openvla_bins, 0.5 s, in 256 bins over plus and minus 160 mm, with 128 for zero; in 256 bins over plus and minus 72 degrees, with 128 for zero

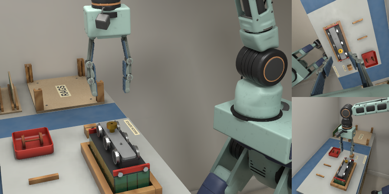R -84 -29 951, 1 93 38, -97 11 -23, 63. Base. Camera 568, 0 -93 -37

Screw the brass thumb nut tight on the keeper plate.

128 127 127 128 128 128 148 128 128 128
